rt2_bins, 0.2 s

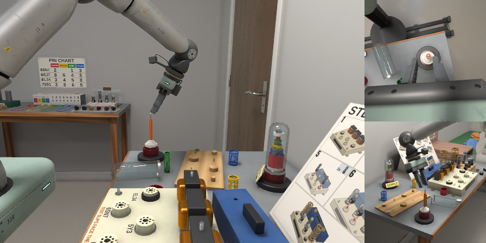R 402 373 990, -47 7 -88, 14 99 1, 29. Camera 458 -465 1125, 5 98 -21, 100 -4 2

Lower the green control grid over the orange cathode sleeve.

0 140 108 129 128 128 151 188
